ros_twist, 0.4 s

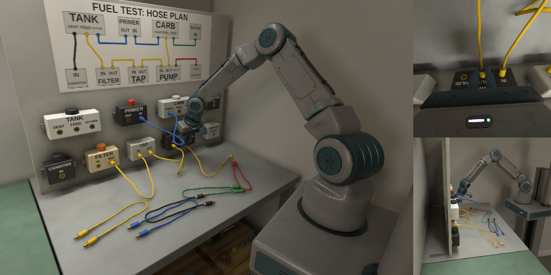R 688 -113 82, 38 -8 -92, 18 98 -1, 12. Camera 2 610 509, 57 -73 -37, -78 -63 4

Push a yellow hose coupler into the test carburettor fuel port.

twist: {linear: {x: 0.000, y: 0.001, z: 0.000}, angular: {x: 0.00, y: 0.00, z: 0.02}}
gripper: {position: 0.028}
